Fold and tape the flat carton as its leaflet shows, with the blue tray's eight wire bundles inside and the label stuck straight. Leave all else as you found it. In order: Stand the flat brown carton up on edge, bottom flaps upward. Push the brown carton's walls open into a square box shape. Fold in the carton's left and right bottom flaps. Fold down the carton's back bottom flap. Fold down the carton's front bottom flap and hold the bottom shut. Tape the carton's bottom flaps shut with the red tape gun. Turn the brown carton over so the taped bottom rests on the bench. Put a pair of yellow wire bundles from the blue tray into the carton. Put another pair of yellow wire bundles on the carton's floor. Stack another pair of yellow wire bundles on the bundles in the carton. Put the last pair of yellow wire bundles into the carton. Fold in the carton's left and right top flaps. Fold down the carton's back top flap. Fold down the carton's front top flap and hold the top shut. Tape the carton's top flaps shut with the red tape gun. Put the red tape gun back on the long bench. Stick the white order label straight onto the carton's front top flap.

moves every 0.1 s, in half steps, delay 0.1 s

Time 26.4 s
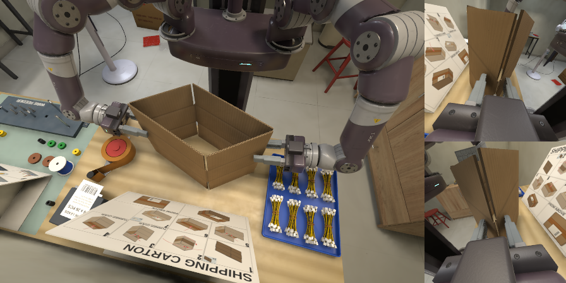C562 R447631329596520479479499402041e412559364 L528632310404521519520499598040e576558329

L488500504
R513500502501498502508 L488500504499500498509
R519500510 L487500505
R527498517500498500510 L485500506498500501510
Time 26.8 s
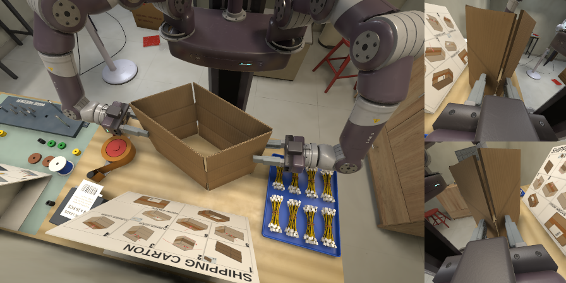C562 R448631329596521480479499402043e412558364 L527632310404521519520500598042e576558329

R535498524502500499500 L482498505
R540496529500502500500 L481498503500502500500
R552496534500506500494 L475498504500504500500
R562498535500508500497 L468500508500506500500
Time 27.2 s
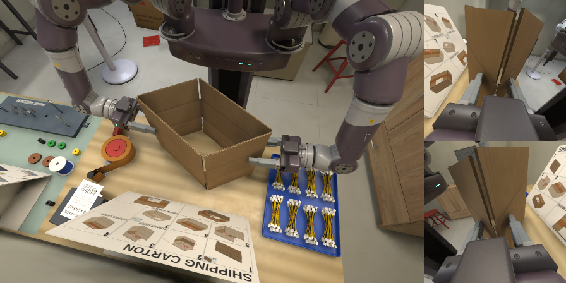C562 R454631335595521478477499403059e414555365 L525632310404521521521500598058e574558328

R571498535502510499500 L464500510500508500495
R573498531502512499490 L463502511500508500494
R573498527500514500490 L465502516500510500500
R566496526500516500500 L474500516499510498500
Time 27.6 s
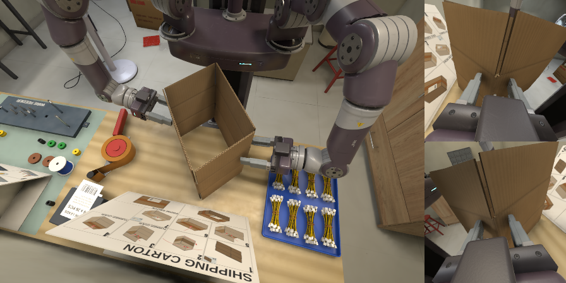C562 R468631342593521469468500405056e416552366 L519632311406520527527500596058e570559327

R558496524500516500500 L478500518499508498500
R551498518500514500500 L481498519500508500500
R538498512500508500500 L486498516
R523498506500504500500 L489500513500502500500
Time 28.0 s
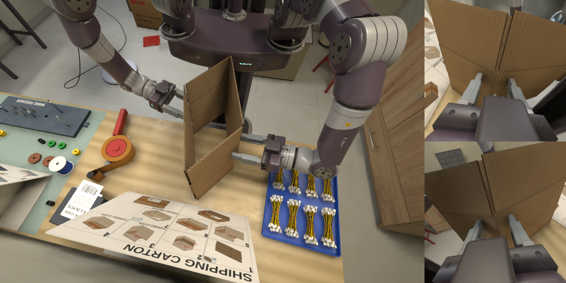C562 R480631347589521459458500409058e421552364 L514632315408521533534500594057e565558326

R514498501 L491500509
R512498501 L490498507
R507498501
R504498503500502500500 L496498502500502500500
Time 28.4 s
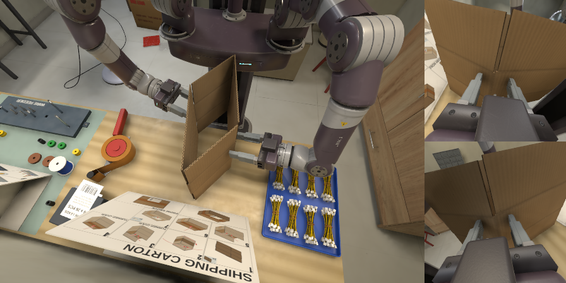C562 R483631347588521458457500410058e424552363 L513632316408521533534500594056e564558327

R499498507500510500500 L500498487500508500500
R496498514500518500500e483510511 L505498466500512500500
R495498521500520500500e475514513 L503498446500512500500
R498498522500518500500 L498498436498510501500
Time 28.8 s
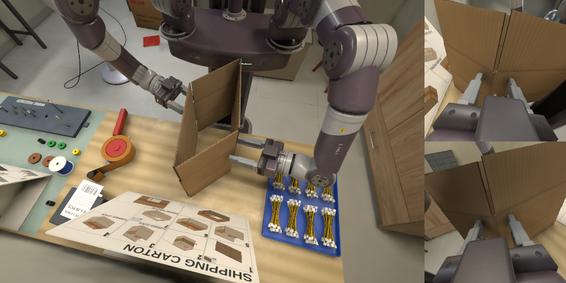C562 R482631349584521450449500414058e422553364 L513632311411521539540499592057e563561325

R496498522500512500500 L496498437498506501500
R494498523500506500500 L498498445
R495498525 L503498458500500500500
R494498528 L506498469
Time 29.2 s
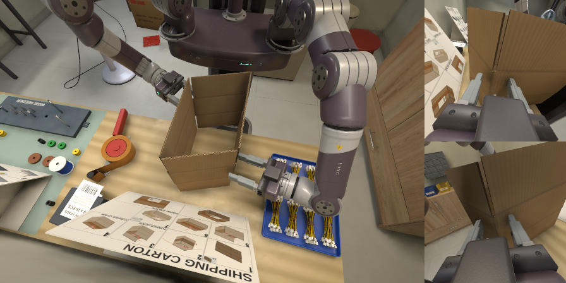C562 R481631354579521443442500419058e416556369 L513632297413521544545500589057e561571322

R494498523 L507498474
R497498520 L505498479
R499498512 L502498487
hold
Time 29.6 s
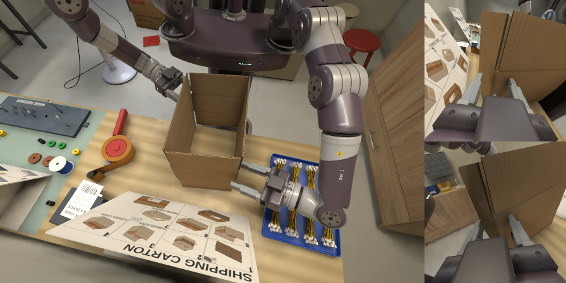C562 R480631358580521443442500419058e411557375 L514632292413521544545500589057e562578321

R501498502
hold
R496496502500500500495 L505494502
R475486504500498500500 L525480496498498496500
R453470505502492504475 L544458486494494489507
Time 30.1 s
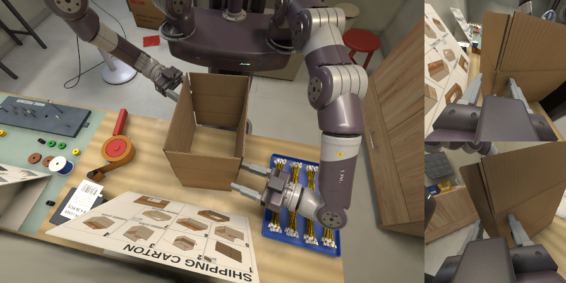C562 R479631358580521443442500419054e411556375 L514632291412521543544500590057e562578321

R443448499505480509500 L540430472490488476500
R445430486508472516485 L527408461486484465511
R463416472512486518500 L514400454483484455500
R486406465512506518493 L501402454481486451514
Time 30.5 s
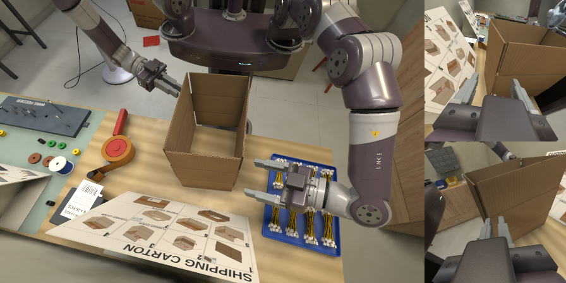C562 R468620357584529454452500412014e414536382 L522618285414538534537499593072e566560324

R502402461512520518500 L474410459478496446500
R514406459512528518495 L451424467477508444508
R539424459511532517500e651426592 L444442475480512449500e455484506
R564446464510530515500e640458598 L453462484485510463500
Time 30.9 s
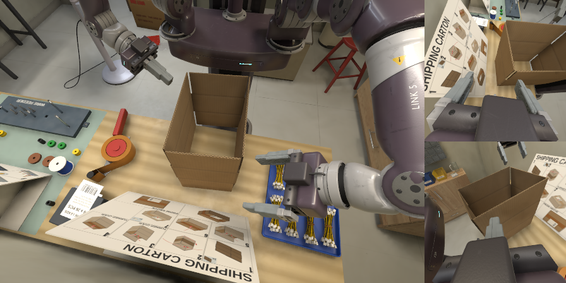C562 R467600348572545448442500419000e439509394 L517599276436573523534500594094e556541330

R567462473508524511500e598476582 L475480491491506480500
R552476484506516506500e554488555 L493494499
R529488491504508503500e524496528
R511496499e506498508
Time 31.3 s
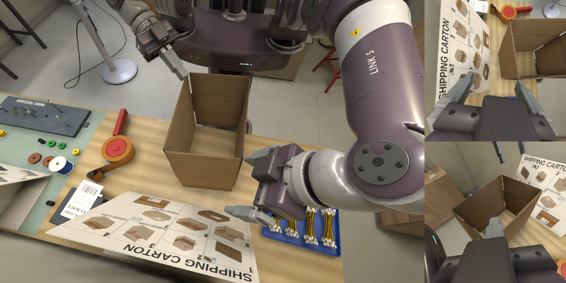C562 R480591342558554439428500431000e462502411 L511594273452585520538500592094e548543329

Re500500500
hold
hold
B497493504
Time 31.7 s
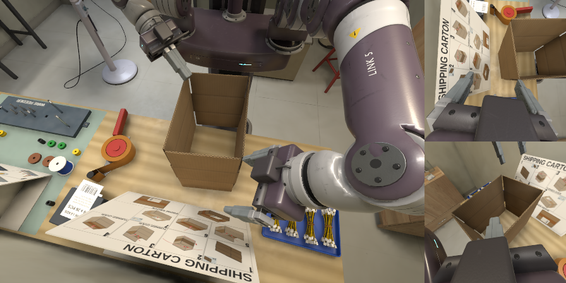C562 R481591342557555439427500432000e463502412 L511595273451585521538500592094e548543329

B492482512
B487469520
B483459526
B480450531
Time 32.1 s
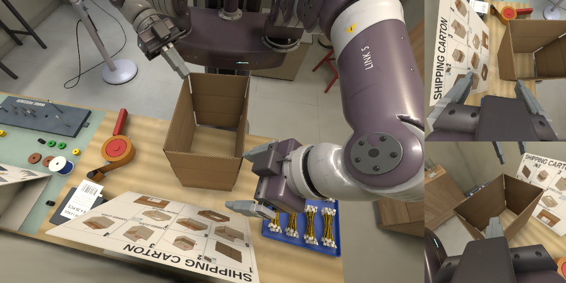C562 R479591344559555441429500429000e457502415 L510595277450585519535500594094e545542335

B478446534
B478444536
B479446535
B480450532
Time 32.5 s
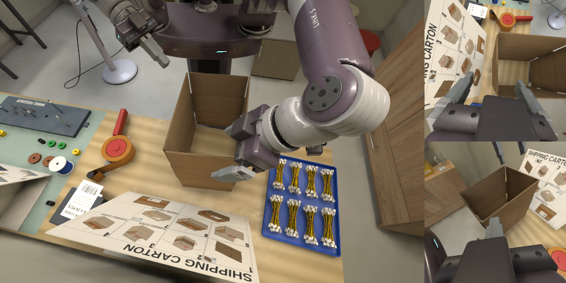C562 R464590355565555447437500422000e436502422 L503594291449585514526500597094e532543352

B482457527
B486467521
B491479514
B497492506
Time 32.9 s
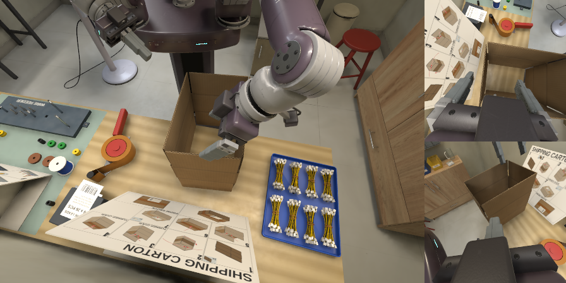C562 R452591362570554453444500417000e419502426 L496594302448585509517500598094e521543364

hold
hold
hold
hold
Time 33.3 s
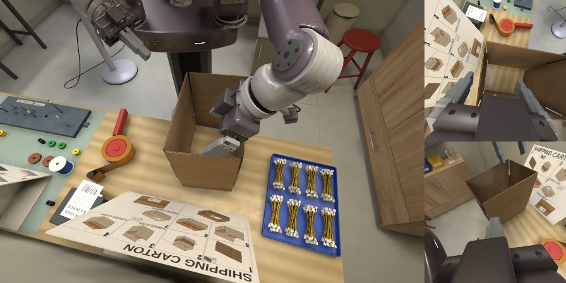C562 R452591362570555454445500417000e418502427 L497595302448585509516500599094e520543365

hold
hold
hold
hold
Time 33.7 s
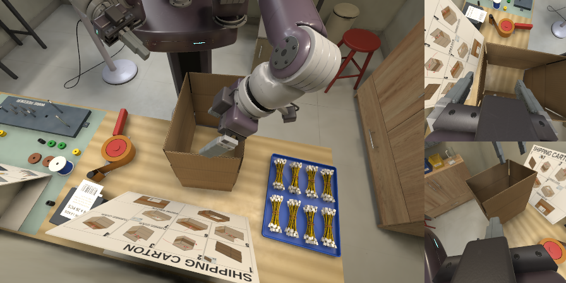C562 R451591362570555454445500417000e418502427 L496594303448585509516500599094e520543366

hold
R532500497501504502500
R567502489503508505500
R592504490502512508500
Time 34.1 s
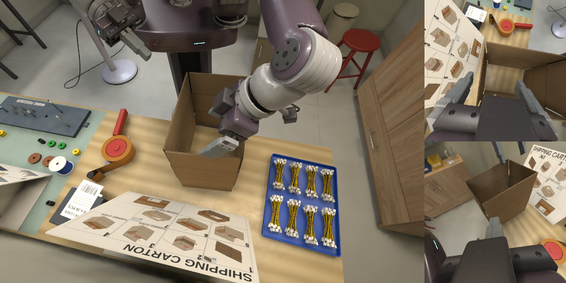C562 R455591361569555453444501417000e418502427 L496594302448585509516500599094e520543366

R605504494502516508500
R600504508503516505500
R587504519501516502500e516508501
R578506524501514502500e526504489
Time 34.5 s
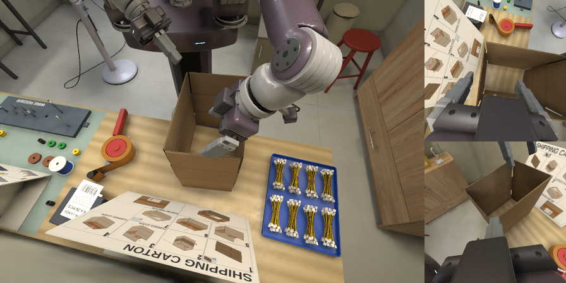C562 R476592360561560448435500424000e421504428 L496595302448585509516500599094e520543366

R581514525502514504500e543504475
R583520524502514504500e565502468 Le498500501
R584538517504510507500 L500514500500498500500
R583560503506504508500 L501538497500496500500
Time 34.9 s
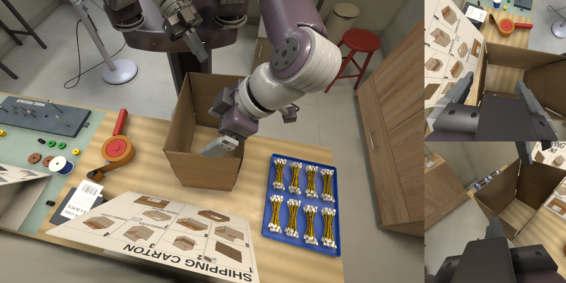C562 R494595365554562443427501432000e430504424 L496595302448585509516500599094e520543366

R570566490507502505500 L501550497
R546558480504500503500 L500548500
R522536482 L496532502
hold
